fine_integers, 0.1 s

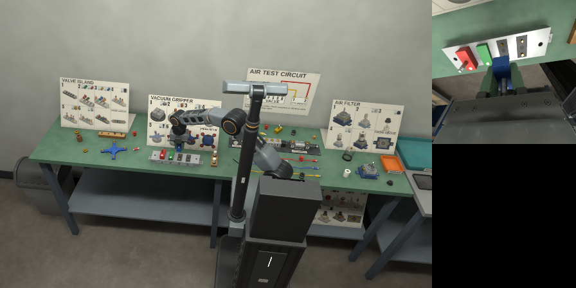R 316 498 124, -1 0 -100, 1 -100 0, 26. Base. Camera -927 255 1323, 73 3 -68, 9 -99 5
31620,49790,12445,-31402,-221,121,2568,0,0,0

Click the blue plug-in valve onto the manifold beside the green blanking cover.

31813,49911,9129,-31459,-221,14,1667,0,0,-2
